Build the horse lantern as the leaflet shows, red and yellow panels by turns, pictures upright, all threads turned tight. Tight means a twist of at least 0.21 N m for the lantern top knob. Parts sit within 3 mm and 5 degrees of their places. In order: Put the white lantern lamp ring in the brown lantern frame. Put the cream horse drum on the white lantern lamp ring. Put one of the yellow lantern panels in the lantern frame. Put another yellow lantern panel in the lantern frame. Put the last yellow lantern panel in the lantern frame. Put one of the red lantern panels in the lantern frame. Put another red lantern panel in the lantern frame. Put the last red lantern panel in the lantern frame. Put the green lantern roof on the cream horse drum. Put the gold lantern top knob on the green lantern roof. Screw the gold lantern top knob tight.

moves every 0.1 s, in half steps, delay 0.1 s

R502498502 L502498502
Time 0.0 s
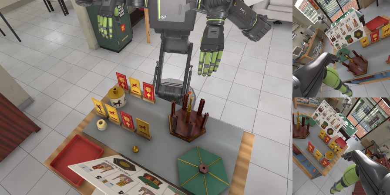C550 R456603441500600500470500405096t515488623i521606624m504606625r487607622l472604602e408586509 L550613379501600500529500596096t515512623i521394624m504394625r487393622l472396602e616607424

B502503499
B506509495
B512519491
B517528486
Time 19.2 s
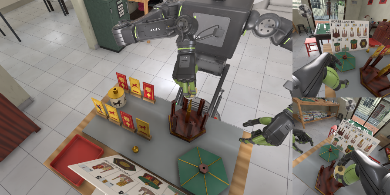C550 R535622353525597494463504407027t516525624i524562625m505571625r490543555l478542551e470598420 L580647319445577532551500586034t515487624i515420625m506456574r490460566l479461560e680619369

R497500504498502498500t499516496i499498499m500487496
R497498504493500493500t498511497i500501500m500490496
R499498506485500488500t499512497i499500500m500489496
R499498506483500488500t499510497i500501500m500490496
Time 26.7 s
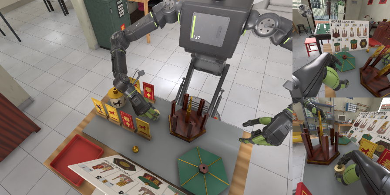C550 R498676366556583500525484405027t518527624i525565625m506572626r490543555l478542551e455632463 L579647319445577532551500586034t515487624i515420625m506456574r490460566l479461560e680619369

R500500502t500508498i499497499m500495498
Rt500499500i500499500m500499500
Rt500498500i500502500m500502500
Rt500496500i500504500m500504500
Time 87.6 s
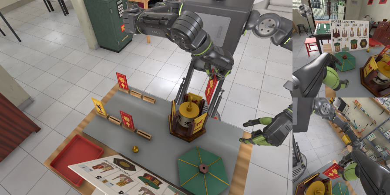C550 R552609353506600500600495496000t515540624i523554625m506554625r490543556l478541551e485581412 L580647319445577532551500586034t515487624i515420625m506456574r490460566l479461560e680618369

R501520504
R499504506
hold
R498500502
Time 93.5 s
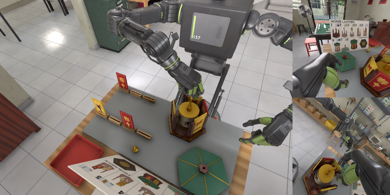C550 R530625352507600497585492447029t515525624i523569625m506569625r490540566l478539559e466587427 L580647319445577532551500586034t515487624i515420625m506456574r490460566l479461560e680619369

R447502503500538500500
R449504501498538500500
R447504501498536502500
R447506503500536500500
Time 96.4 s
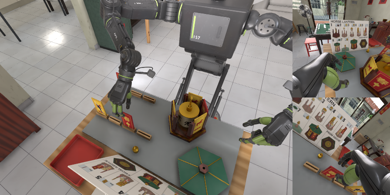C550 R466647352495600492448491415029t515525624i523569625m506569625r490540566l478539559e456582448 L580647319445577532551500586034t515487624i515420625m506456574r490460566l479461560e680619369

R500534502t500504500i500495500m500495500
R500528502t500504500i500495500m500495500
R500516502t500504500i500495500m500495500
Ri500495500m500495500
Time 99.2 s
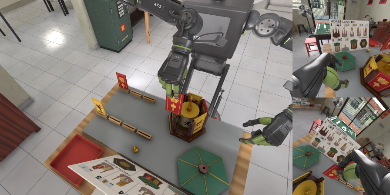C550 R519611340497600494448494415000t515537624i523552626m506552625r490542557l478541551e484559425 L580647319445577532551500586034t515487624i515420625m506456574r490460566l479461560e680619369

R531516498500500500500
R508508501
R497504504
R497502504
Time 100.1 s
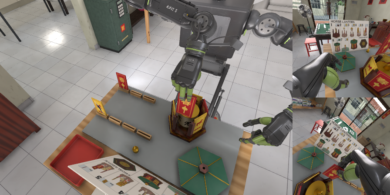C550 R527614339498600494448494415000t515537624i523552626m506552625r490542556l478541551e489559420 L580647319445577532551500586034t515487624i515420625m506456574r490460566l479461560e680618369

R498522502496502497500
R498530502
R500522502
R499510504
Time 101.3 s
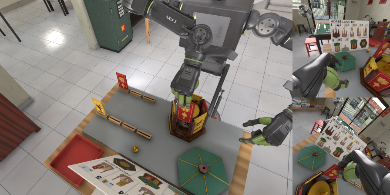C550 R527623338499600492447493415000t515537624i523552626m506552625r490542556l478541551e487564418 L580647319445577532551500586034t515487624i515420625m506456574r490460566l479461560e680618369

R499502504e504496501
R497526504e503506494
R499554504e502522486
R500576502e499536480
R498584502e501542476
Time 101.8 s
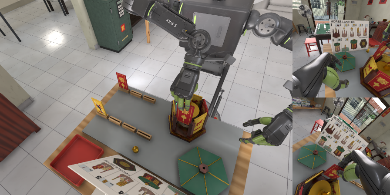C550 R527629338499600492447493415000t515537624i523552626m506552625r490542556l478541551e487565417 L580647319445577532551500586034t515487624i515420625m506456574r490460566l479461560e680619369

R498576502e501540478
R499560504e502532482
R499542504e504522486
R499526504
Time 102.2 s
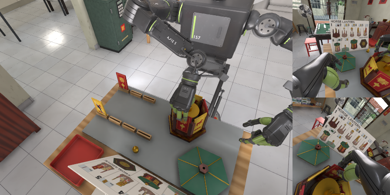C550 R527646338499600492447493415000t515537624i523552626m506552625r490542556l478541551e487573413 L580647319445577532551500586034t515487624i515420625m506456574r490460566l479461560e680618369

R500512502
hold
hold
hold
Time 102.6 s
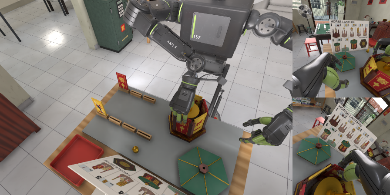C550 R527649338499600491447492416000t515537624i523552626m506552625r490542556l478541551e487575412 L580647319445577532551500586034t515487624i515420625m506456574r490460566l479461560e680618369

Rt501506498i500497499m500498499
R499502504t500501500i500501500m500500501
R499500504t500498500i500502500m500502500
R499494504t500496500i500506501m500504500
R495468507500502500500t500490499i500513499m500512499r500499502l500499501
R488442515t500487500i499516499m500515500r501497503l501497503
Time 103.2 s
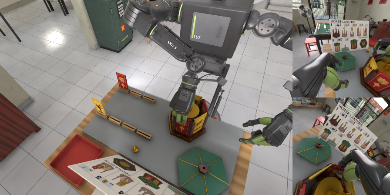C550 R527649338499600492447493415004t515535624i524554626m507554625r490542556l478541551e487575412 L580647319445577532551500586034t515487624i515420625m506456574r490460566l479461560e680619369

R466442540t500492500i500511499r500499506l501498505
R443458567r500500504e445466563
R429472579r500499503e435472576
R427480581502498500500r500500502l500500502e435482580
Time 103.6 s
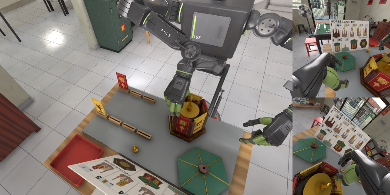C550 R520639345499600492446492416029t515525624i523569625m507569625r490540562l479539555e480568421 L580647319445577532551500586034t515487624i515420625m506456574r490460566l479461560e680618369

R427488581r500500502e438490585
R427492581r500500502l500500502e442498589
R429492581r500500502e445504596
R427494581r500500502l501500502e450510600
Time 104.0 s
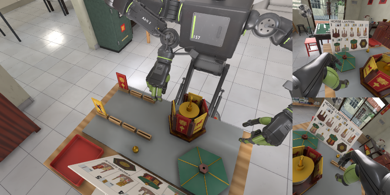C550 R504636363499600492447493415029t515525624i524569625m507569625r490540564l478539557e466566440 L579647319445577532551500586034t515487624i515420625m506456574r490460566l479461560e680619369

R427498583502500502500
R427500583
R427502581
R427502581
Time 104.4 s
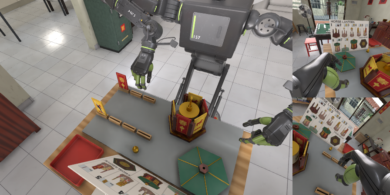C550 R488636380498600492447493415029t515525624i524569625m507569625r490540566l479539559e455570464 L580647319445577532551500586034t515487624i515420625m506456574r490460566l479461560e680618369

R429504581
R429506581
R429510579502498502500
R429514579
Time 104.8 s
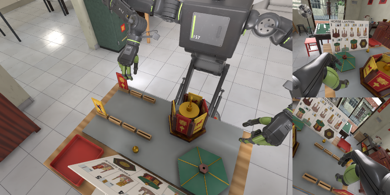C550 R472637398498600493447493415029t515525624i524569625m507569625r490540566l479539559e451584491 L579647319445577532551500586034t515487624i515420625m506456574r490460566l479461560e680619369

R429522577
R436528570
R460538547
R483540522
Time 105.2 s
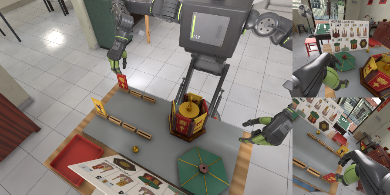C550 R457642414498600493448493415029t515525624i524569625m507569625r490540566l479539559e458603514 L579647320445577532551500586034t515487624i515420625m506456574r490460566l479461560e680619369

R495524505
R500506500
hold
hold
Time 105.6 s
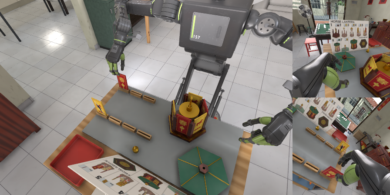C550 R454648417497600494448493415029t515525624i524569625m507569625r490540566l479539559e460606517 L579647319445577532551500586034t515487624i515420625m506456574r490460566l479461560e680619369

hold
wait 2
R500498498
hold
R502500500
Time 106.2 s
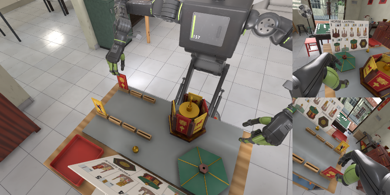C550 R455647416497600494448493415029t515525624i524569625m507569625r490540566l479539559e460606517 L579647320445577532551500586034t515487624i515420625m506456574r490460566l479461560e680619369

hold
hold
R500514500t500505500i500495500m500495500
R502530500498500502500
R502534502i500495500m500495500
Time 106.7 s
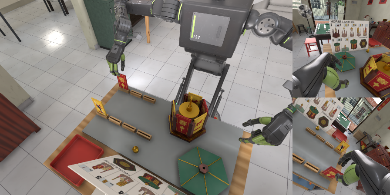C550 R455649416497600494448493415028t515525624i524568625m507568625r490540566l479539559e460606517 L579647320445577532551500586034t515487624i515420625m506456574r490460566l479461560e680619369

R500528502498500502500t500504500i500495500m500495500
R500516502t500504500i500495500m500495500
Ri500494500m500495500
Rt500504500i500494500m500495500
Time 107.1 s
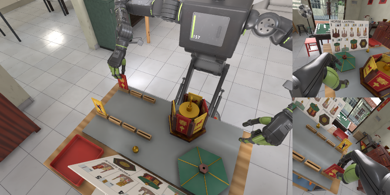C550 R455655416496600493448492415015t515531624i524561626m507561625r490540566l479539559e460607518 L579647320445577532551500586034t515487624i515420625m506456574r490460566l479461560e680619369

R500498500t500504500i500494500m500495500
Rt500504500i500494500m500495500
Rt500504500i500495500m500495500
Rt500504500m500495500
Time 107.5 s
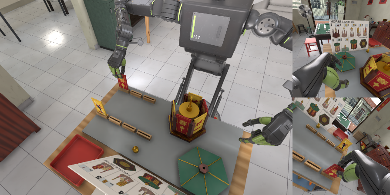C550 R455655416496600492448491415004t515536624i524554626m507555625r490540566l479539559e460607518 L579647320445577532551500586034t515487624i515420625m506456574r490460566l479461560e680619369

Rt500503499i499497499m500499499
Rt501507497i499496498m499498498r500501498l500500499
R502496500t501512495i498494497m499497497r500500497l500500497
R502472500m499496498
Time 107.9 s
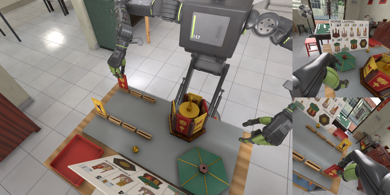C550 R455655416496600492448492415001t515537624i524552626m507553625r490540566l479539559e460607517 L579647320445577532551500586034t515487624i515420625m506456574r490460566l479461560e680619369

R504446499500498500500t501511497r500500497l501500497
R524432485500490500500t501510497i498493498r500500497l501501497
R549430468500480500500m500495498
R564434456502474500500r500500497l500500498
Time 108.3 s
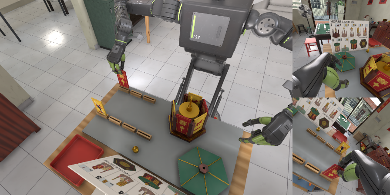C550 R457646415496600492451491413000t515538624i524552626m506553625r490540562l479539555e459605516 L579647320445577532551500586034t515487624i515420625m506456574r490460566l479461560e680619369

R571440451502470500500l500500498
R575446449502468498500
R575450449500468498500r500501498l500501498
R577452448500468500500
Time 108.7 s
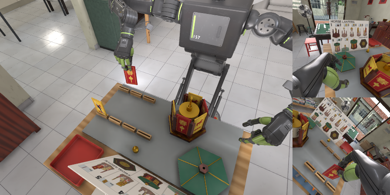C550 R472633405498600493470493405000t515538624i523552626m506553625r490540559l479540553e453593503 L579647319445577532551500586034t515487624i515420625m506456574r490460566l479461560e680619369

R577454448500466500500
R579458448500466498500r499501499l500501499
R579458448500466498500
R579460448500466498500
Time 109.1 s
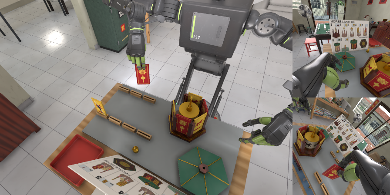C550 R489623393500600493495493400000t515538624i523552626m506553625r490541557l479541551e451581487 L579647319445577532551500586034t515487624i515420625m506456574r490460566l479461560e680619369

R580462446500466500500r500501499
R582464446500466500500e519458416
R582466446500466500500e525462417
R582470446498466498500e527474415
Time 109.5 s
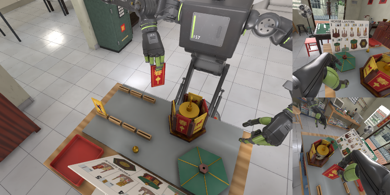C550 R507615380501600495521494402000t515538624i523552626m506553625r490542556l478541551e454571468 L579647319445577532551500586034t515487624i515420625m506456574r490460566l479461560e680619369

R579478448498466498500e529484415
R566496456500472500500
R551514468500480500500
R526516485498488500500
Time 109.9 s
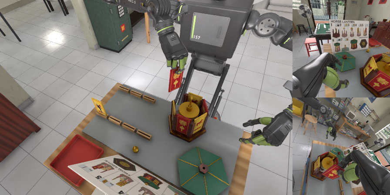C550 R524611369502600495544495410000t515538624i523552626m506553625r490542556l478541551e461567450 L580647319445577532551500586034t515487624i515420625m506456574r490460566l479461560e680619369

R506510499
R497504506
R497502504
R500500502
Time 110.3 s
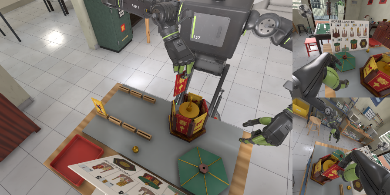C550 R527614367502600495549494413000t515538624i523552626m506553625r490542556l478541551e462568446 L579647319445577532551500586034t515487624i515420625m506456574r490460566l479461560e680619369

hold
hold
hold
hold
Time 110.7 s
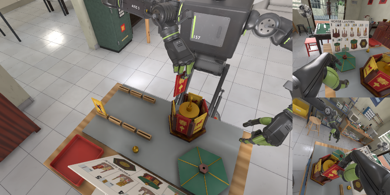C550 R528614366502600495548494413000t515538624i523552626m506553625r490542556l478541551e462568446 L580647319445577532551500586034t515487624i515420625m506456574r490460566l479461560e680619369

hold
R497498506
hold
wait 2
R499500504499504496500
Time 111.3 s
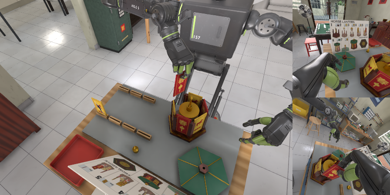C550 R527614367502600495548494413000t515538624i523552626m506553625r490542556l478541551e462568446 L580647319445577532551500586034t515487624i515420625m506456574r490460566l479461560e680619369

R499504506497506494500
R499504506497506496500
R499506506497504496500
R499518504
